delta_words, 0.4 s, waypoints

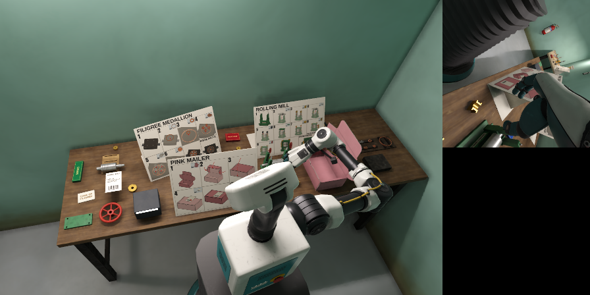R 353 1095 786, -25 93 25, -78 -4 -63, 54, tips 15 12 124, 24 81 125, 6 81 125, -10 40 65, -21 39 59. Base. Camera 1319, 3 77 63, 100 -3 0

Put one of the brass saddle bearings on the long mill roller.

R right 1 down 1 away 1 close 1t500500500m500500500r500500500l500500500 B535551424
